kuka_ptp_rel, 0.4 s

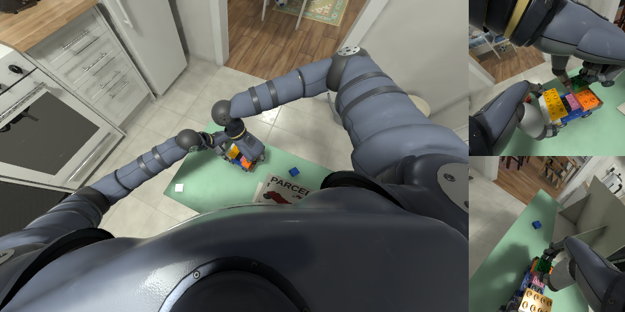R joints 77 24 -108 109 95 -99 -136, 327 -129 98, 1 0 -100, -71 -70 -1, 25, tips 16 27 124, 25 67 125, 8 67 125, -10 43 56, -22 42 51. L joints 32 27 -68 109 41 -53 32, 373 -60 56, -26 -27 -93, -72 69 0, 58, tips 15 -10 124, 24 -84 125, 6 -84 125, -10 -43 56, -22 -42 50. Torso joints 709. Base. Head -13 67. Camera 105 -12 655, 38 -8 -92, -22 -98 0

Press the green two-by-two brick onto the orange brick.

R: PTP_REL {A1 -0.22, A2 0.22, A3 -0.09, A4 0.02, A5 -0.50, A6 0.41, A7 -0.19}
R: GRIP(10.3)
L: PTP_REL {A1 0.04, A2 -0.05, A3 0.00, A4 -0.05, A5 0.03, A6 -0.04, A7 0.00}
L: GRIP(43.9)
